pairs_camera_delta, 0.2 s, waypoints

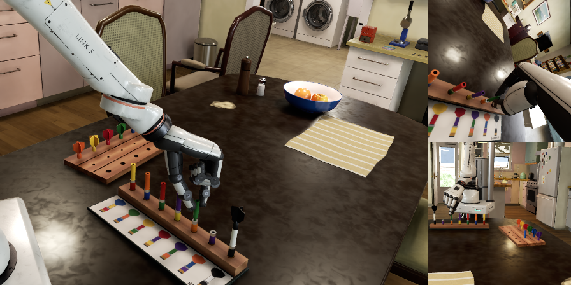R -39 130 939, 10 96 25, 85 -21 48, 0, tips 21 52 177, 23 80 179, 9 64 90, -15 61 79, -31 60 72. Camera 659, 11 -89 -45

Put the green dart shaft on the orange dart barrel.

position x=-1 y=+7 z=+4 rotation rx=-0.1 ry=+0.0 rz=+0.2 thumb thumb_x=+1 thumb_y=+9 thumb_z=-2 index index_x=+1 index_y=-7 index_z=-3 middle middle_x=+0 middle_y=+0 middle_z=+0 ring ring_x=+0 ring_y=+1 ring_z=+0 little little_x=+1 little_y=-1 little_z=+1
